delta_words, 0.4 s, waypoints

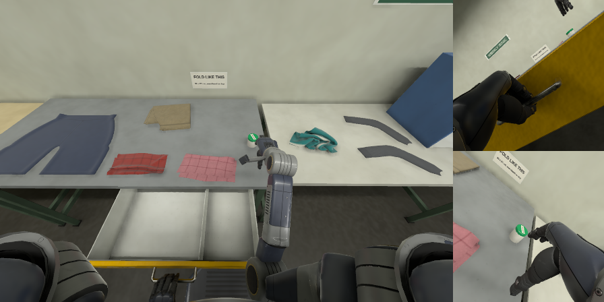R 142 516 419, 0 95 31, 0 -31 95, 96, tips 15 -12 123, 21 101 126, 4 106 125, -13 107 122, -28 105 102. L -192 747 0, 0 65 76, -1 76 -65, 0, tips 16 -40 124, 21 -50 125, 4 -45 124, -12 -51 121, -28 -55 110. Base. Head 0 50. Camera 1493, 0 77 64, 100 0 0

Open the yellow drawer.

R right 0 close 1t500500500i500505498m500500500r500500500l500500500 L right 1 up 3 near 12 tipright 1t503473487i498516492m500504497r501501499l502506498 B500500500
